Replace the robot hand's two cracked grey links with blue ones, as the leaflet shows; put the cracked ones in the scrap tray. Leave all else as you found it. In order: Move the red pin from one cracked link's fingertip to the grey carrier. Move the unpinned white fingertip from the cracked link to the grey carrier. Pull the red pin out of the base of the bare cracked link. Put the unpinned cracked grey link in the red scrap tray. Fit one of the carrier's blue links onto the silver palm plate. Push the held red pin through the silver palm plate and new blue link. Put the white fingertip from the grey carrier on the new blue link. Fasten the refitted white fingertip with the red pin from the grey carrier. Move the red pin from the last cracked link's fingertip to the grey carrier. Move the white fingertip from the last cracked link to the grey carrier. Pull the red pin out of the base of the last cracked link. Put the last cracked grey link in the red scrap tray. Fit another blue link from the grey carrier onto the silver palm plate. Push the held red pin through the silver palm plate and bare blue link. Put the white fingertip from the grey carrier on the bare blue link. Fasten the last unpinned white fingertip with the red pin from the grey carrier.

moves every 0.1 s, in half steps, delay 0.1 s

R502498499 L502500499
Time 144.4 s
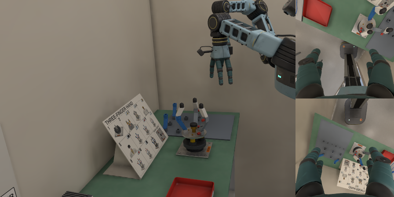C517 R591556598500600500504500400112t519434631i519566631m481566631r481434631e653509642 L568569516500600500496500600112t519566631i519434631m481434631r481566631e608542458

R502494499 L502494499
R502480499e498482499 L502480499e499482502
R504462499e498464499 L502460499e499464502
R504446499e499450498 L504446501e499450502
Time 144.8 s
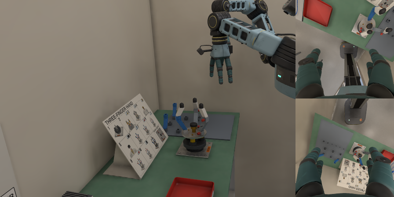C517 R591554598500600500504500400112t519434631i519566631m481566631r481434631e653508642 L567567516500600500496500600112t519566631i519434631m481434631r481566631e608541458

R504440499e499446498 L504440501e499446504
R502440501e497446497 L504440499e499446504
R502446501e496448499 L502446499e499448502
R502458499e496450501 L502458499e499454498
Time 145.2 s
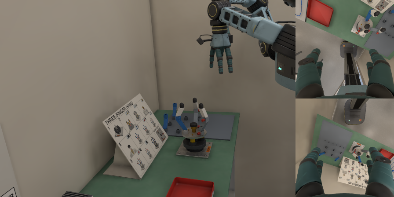C517 R591544598500600500504500400112t519434631i519566631m481566631r481434631e653499642 L568557516500600500496500600112t519566631i519434631m481434631r481566631e608532458

R502476499e498464501 Le499470498
hold
hold
hold
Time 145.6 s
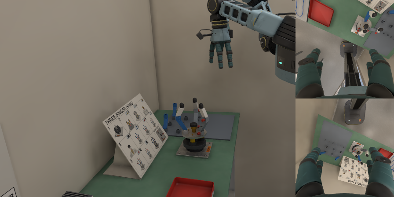C517 R591540598500600500504500400112t519434631i519566631m481566631r481434631e653492642 L568553516500600500496500600112t519566631i519434631m481434631r481566631e608526458

B500501500
B503506496
B509516490
B516527483
L495502486 B521537476
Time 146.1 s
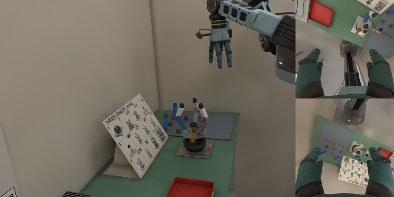C517 R591540597500600499503499400112t519434631i519566631m481566631r481434631e653492639 L566553516500600499497501600112t519566631i519434631m481434631r481566631e605526455

B526545471
B529550468
B531553466
B531553466
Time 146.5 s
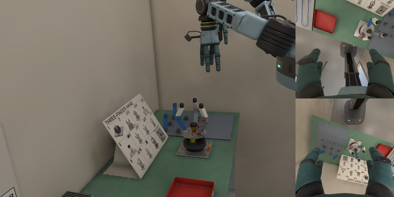C517 R584539583500600500494500400112t519434631i519566631m481566631r481434631e650492621 L553553505500600500505500600112t519566631i519434631m481434631r481566631e588526443

B530550468
B526545471
B522539475
B517530481
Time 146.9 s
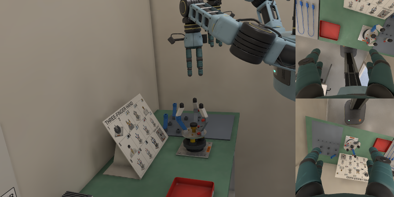C517 R575540570500600500484500401112t519434631i519566631m481566631r481434631e645492602 L536553495500600500515500599112t519566631i519434631m481434631r481566631e565526430

B510519488
B504507495
hold
hold
